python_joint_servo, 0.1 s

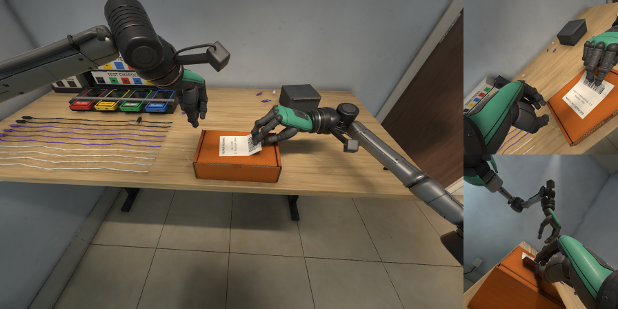R joints 62 38 -44 76 140 -72 -81, 555 -68 887, -7 76 -65, -3 64 76, 0, tips 15 40 123, 23 51 125, 6 52 125, -10 43 56, -22 42 51. L joints 104 44 -77 111 64 -79 55, 564 83 950, 3 -1 -100, -98 20 -3, 19, tips 15 -30 124, 21 -64 125, 4 -64 125, -13 -64 122, -28 -67 109. Torso joints 155. Base. Head 0 31. Camera 196 0 1196, 71 0 -71, 0 -100 0
right.servo_j([1.080, 0.666, -0.771, 1.325, 2.436, -1.255, -1.419])
right.gripper.move(0.000)
right.move_thumb(0.015, 0.040, 0.123)
right.move_index(0.023, 0.051, 0.125)
right.move_middle(0.006, 0.052, 0.125)
right.move_ring(-0.010, 0.043, 0.056)
right.move_little(-0.022, 0.042, 0.051)
left.servo_j([1.820, 0.774, -1.343, 1.936, 1.111, -1.385, 0.962])
left.gripper.move(0.019)
left.move_thumb(0.015, -0.030, 0.124)
left.move_index(0.021, -0.064, 0.125)
left.move_middle(0.004, -0.064, 0.125)
left.move_ring(-0.013, -0.064, 0.122)
left.move_little(-0.028, -0.067, 0.109)
torso.move(0.155)
base.move(0.000, 0.000, 0.000)
head.move(0.002, 0.542)

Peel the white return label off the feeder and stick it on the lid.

right.servo_j([1.081, 0.666, -0.773, 1.326, 2.434, -1.254, -1.418])
right.move_thumb(0.015, 0.049, 0.120)
right.move_index(0.022, 0.045, 0.122)
right.move_middle(0.006, 0.049, 0.123)
left.move_index(0.021, -0.064, 0.126)
left.move_middle(0.004, -0.064, 0.126)
left.move_ring(-0.013, -0.065, 0.122)
